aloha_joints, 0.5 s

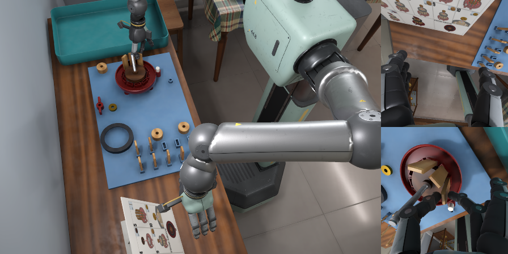R joints 106 76 -125 113 -61 -3 -101, 446 -398 138, 11 12 -99, -69 -70 -16, 12, tips 0 -15 145, 23 86 142, 0 14 146, -23 86 142. L joints -40 136 36 100 -70 31 -135, 532 358 347, 0 0 -100, 0 -100 0, 126, tips 0 76 145, 23 -74 147, 0 -74 147, -23 -74 147. Torso joints 804. Base. Camera 664 555 1183, -23 -44 -87, -91 40 4
[-0.700, 2.382, 0.635, 1.738, -1.219, 0.537, -2.356, 1.00, 0.000, 0.076, 0.145, 0.023, -0.074, 0.147, 0.000, -0.074, 0.147, -0.023, -0.074, 0.147, 1.845, 1.334, -2.177, 1.975, -1.070, -0.044, -1.765, 0.09, 0.000, -0.015, 0.145, 0.023, 0.086, 0.142, 0.000, 0.014, 0.146, -0.023, 0.086, 0.142, 0.804, 0.000, 0.000, 0.000]

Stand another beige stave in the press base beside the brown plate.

[-0.699, 2.381, 0.635, 1.739, -1.219, 0.537, -2.356, 1.00, 0.000, 0.076, 0.145, 0.023, -0.074, 0.147, 0.000, -0.074, 0.147, -0.023, -0.074, 0.147, 1.911, 1.360, -2.126, 2.011, -1.177, -0.007, -1.740, 0.11, 0.000, -0.016, 0.145, 0.023, 0.101, 0.130, 0.000, 0.015, 0.146, -0.023, 0.100, 0.132, 0.804, 0.000, 0.000, 0.000]
